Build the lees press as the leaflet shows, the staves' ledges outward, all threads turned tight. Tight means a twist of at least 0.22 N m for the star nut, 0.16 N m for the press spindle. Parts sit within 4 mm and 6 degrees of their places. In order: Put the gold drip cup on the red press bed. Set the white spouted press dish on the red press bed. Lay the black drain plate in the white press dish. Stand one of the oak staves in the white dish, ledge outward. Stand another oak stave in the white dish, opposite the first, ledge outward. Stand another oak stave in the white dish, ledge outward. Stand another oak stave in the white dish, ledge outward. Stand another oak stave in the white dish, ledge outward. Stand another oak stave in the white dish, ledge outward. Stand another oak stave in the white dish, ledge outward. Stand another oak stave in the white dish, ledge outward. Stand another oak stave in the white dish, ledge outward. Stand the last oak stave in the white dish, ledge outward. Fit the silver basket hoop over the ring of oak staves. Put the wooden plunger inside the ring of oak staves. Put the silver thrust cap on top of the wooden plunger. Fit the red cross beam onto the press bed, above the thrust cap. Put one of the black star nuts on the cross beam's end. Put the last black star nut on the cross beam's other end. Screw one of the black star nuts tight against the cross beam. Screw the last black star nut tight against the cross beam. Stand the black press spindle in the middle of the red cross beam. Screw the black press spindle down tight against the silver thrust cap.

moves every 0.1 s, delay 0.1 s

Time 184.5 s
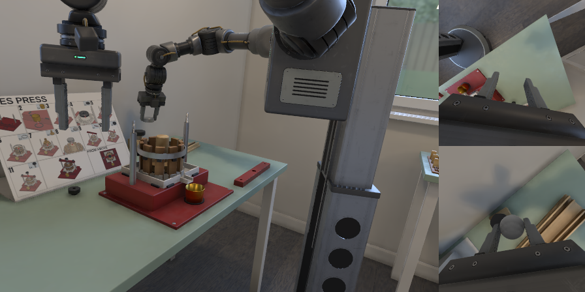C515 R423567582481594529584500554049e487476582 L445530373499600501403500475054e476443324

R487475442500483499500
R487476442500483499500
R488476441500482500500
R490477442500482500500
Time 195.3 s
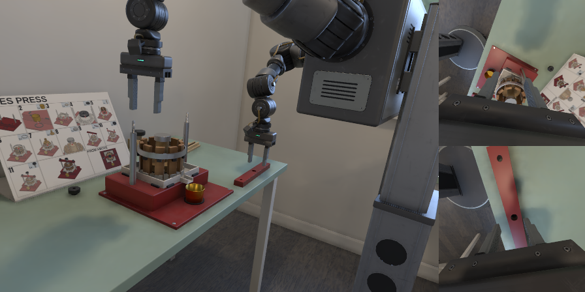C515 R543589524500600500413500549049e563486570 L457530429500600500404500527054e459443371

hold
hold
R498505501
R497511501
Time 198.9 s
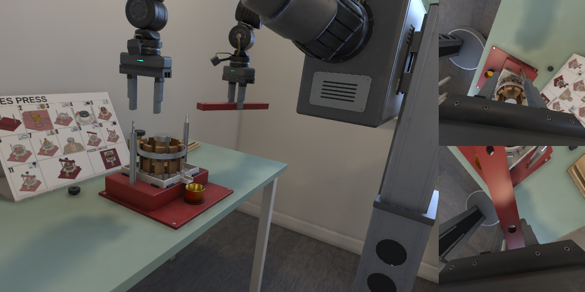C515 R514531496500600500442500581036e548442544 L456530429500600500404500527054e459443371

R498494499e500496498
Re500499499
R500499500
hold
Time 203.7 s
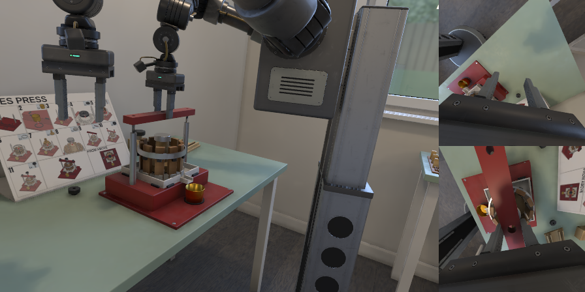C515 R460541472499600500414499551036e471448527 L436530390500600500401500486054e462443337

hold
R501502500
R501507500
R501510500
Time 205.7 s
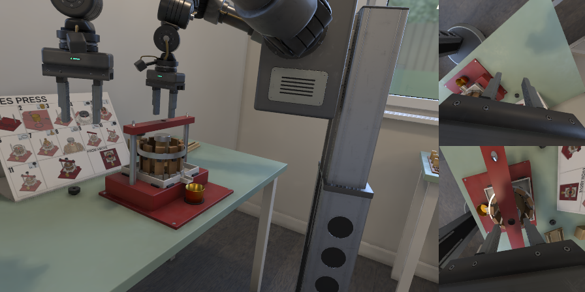C515 R460538472499600500414499551049e471448528 L435532392500600500402500481044e461444339

R499480529 L482530534500474500500
R498487536 L478535540500469500500
R498493540 L477538543500466501500
R498497543e513495537 L477539544500466501500
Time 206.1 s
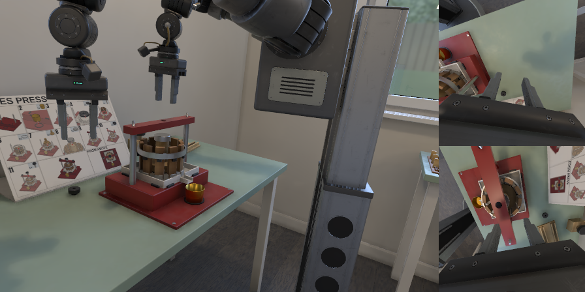C515 R459530485499600500414499551049e475441539 L427545406500600500417500444044e449450352

R498499548e516496540 L477539544501466501500
R498499556e522489542 L477540543501465501500
R500500560e526489543 L477539543500466501500
R504500561e528494544 L477538543500466501500
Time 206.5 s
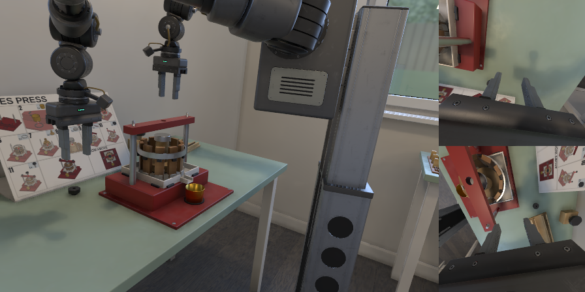C515 R457530507499600500414499551049e482439556 L416562424500600500455500411044e439462372

R510500560 L477538543500466501500
R516499558 L476539543501466501500
R523499556 L478537541501468501500
R527499554 L481533536500471501500
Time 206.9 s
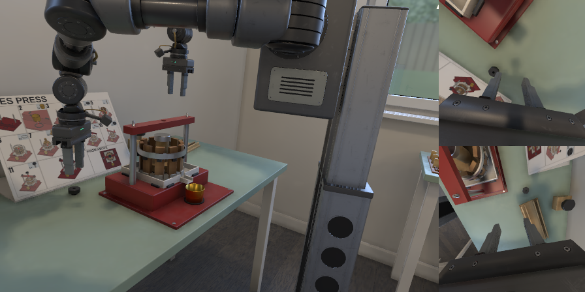C515 R462530533499600500414499551049e495438576 L406579442501600500503500400044e435478394

R530499553e544503539 L485525528500477501500
R532500553e548503536 L489517520500484501500
R530499549 L493509510500492501500
R527499543 L498503503500497501500
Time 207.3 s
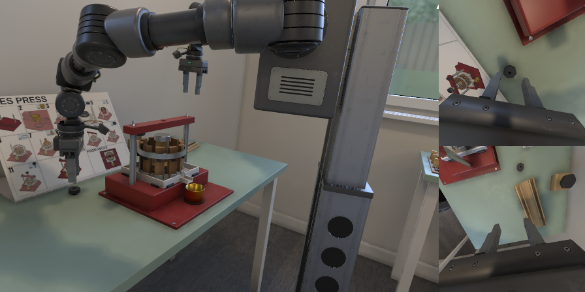C515 R474530556499600500414499551049e513440594 L400589453501600500532499405044e438491413

R521499533 L499500500
R514500522
R507500512
hold
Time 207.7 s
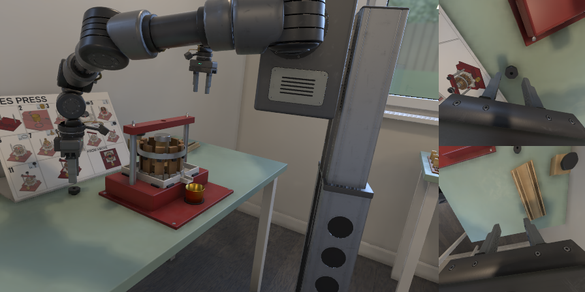C515 R481530569499600500414499551049e528444603 L400589453500600500534500406044e439492415

hold
hold
hold
R501500500
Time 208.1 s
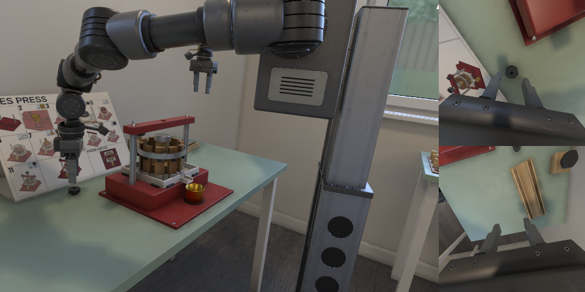C515 R481530569499600500414499551049e529444604 L399589453500600500533500406044e439492415

hold
hold
hold
L500505500500499500500
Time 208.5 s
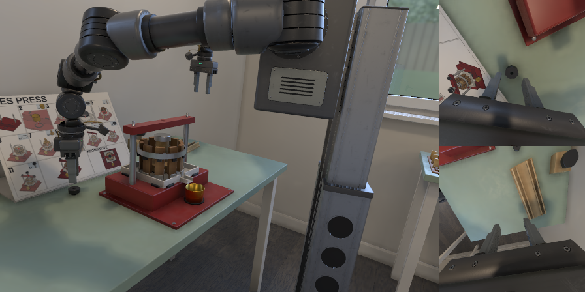C515 R482530570499600500414499551049e529444604 L399589453500600500533500406044e439492415

L500511500501498500500
L500519500
L500523500500498500500
L500521500
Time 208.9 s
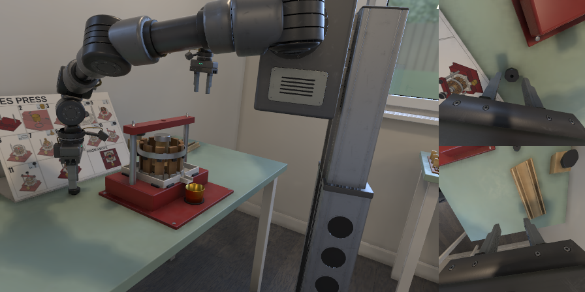C515 R482530569499600500414499551049e529444604 L399595453500600500535500406044e440495416

L500515500
L500507500
hold
hold
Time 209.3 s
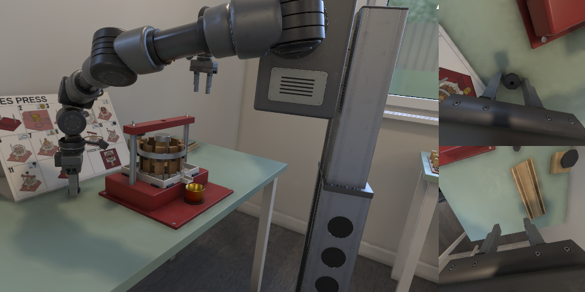C515 R482530570499600500414499551049e529444604 L399600453500600500536500407044e442500420

hold
hold
R500500500500500500495 L500500500500500500460
L500500500500500500460
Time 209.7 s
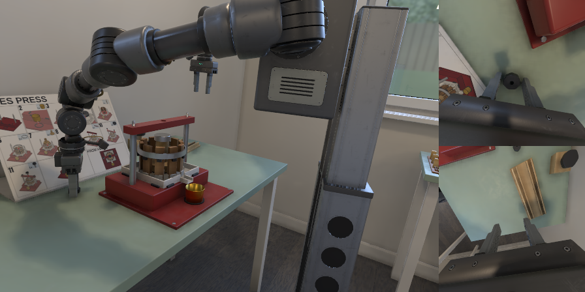C515 R482530569499600500414499551049e529444604 L399600453500600500536500407044e442500419

L500500500500500500460
hold
L500500500500500500490
L500500500500500500490
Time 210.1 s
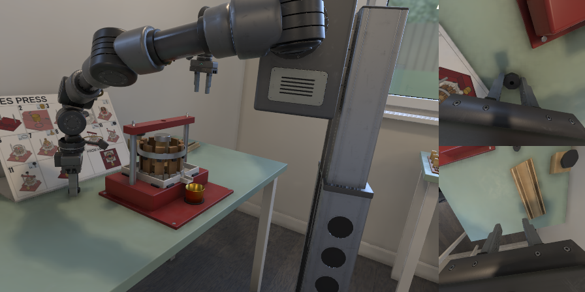C515 R482530569499600500414499551044e529444604 L399600453500600500536500407032e442500420

R498502498 L501496499500500500490
R495507495 L501489499
R488515490500501500500 L502481494
R480526484 L507474486
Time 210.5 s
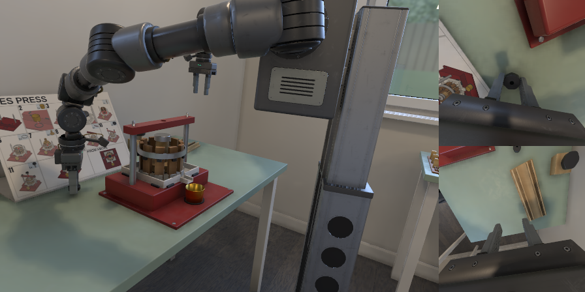C515 R480532568499600500414499552044e527444603 L400597453500600500536500407032e441499418

R473535478500501500500 L511470478
R469541474500501500500e453518480 L513470475e489473457
R467544473500501500500e452521477 L515470472e492473457
R466546472 L518467468
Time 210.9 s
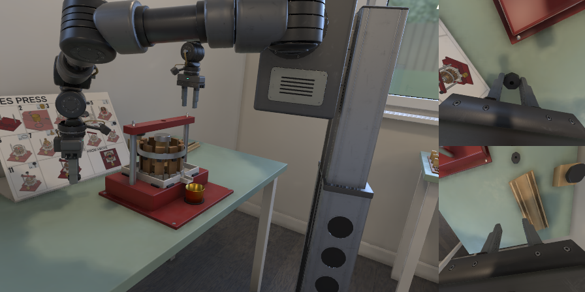C515 R469547558500600500415500553044e511450597 L405585444499600500536501407032e436489402

R466546472500501501500 L520464464
R466545472500502501500 L522459460
R466545472 L523457457e507463450
R466545472500501501500e467533464 L523456456e510459454
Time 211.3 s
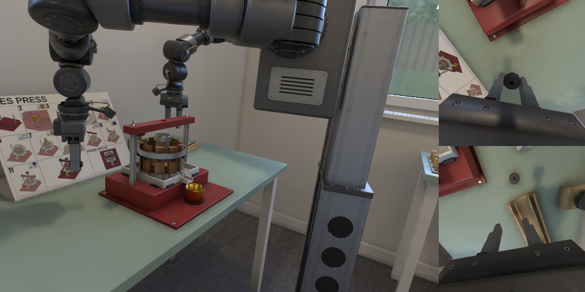C515 R455567546501600500416500555044e492463584 L413569428499600501536501407032e436477380

R467543474 L524456456e515461453
R471537477500501501500 L524456457e519460456
R478532482500501501500 L525457456e524462456
R484520488 L524456457e528462458
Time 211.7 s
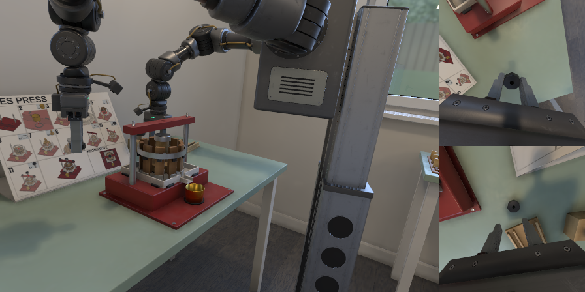C515 R442585535501600500417501556044e480477568 L424550410499600501536501407032e443460360

R491510494 L524458459e530469460
R497503498 L522461462e530476463
R500501500 L517469469e527479472
L511479479e519483484
